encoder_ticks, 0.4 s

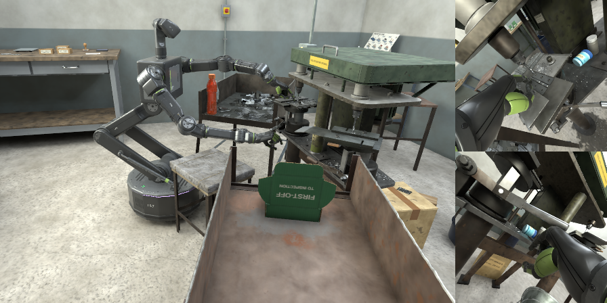R joints 42 13 -41 49 -83 -11 121, 746 -138 603, 73 15 -67, 66 11 74, 16, tips 15 25 124, 15 69 125, 6 44 75, -10 40 66, -21 39 60. L joints 97 3 -100 40 64 -59 58, 748 73 802, 17 3 -99, -97 -19 -17, 0, tips 33 -78 94, 29 -110 121, 5 -40 64, -10 -38 59, -22 -38 54. Torso joints 189. Base. Camera 763 -1695 1253, -17 89 -41, 98 20 2
2530,2198,1577,2606,1099,1925,3425,16,15,25,124,15,69,125,6,44,75,-10,40,66,-21,39,60,3149,2087,909,2501,2772,1378,2708,0,33,-78,94,29,-110,121,5,-40,64,-10,-38,59,-22,-38,54,189,0,0,2048

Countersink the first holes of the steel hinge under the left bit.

2544,2210,1556,2636,1307,1914,3225,17,15,25,124,16,69,125,6,44,75,-10,40,66,-21,39,60,3151,2086,914,2498,2781,1370,2696,0,33,-78,95,29,-104,124,5,-40,64,-10,-38,58,-22,-37,55,189,0,0,2048
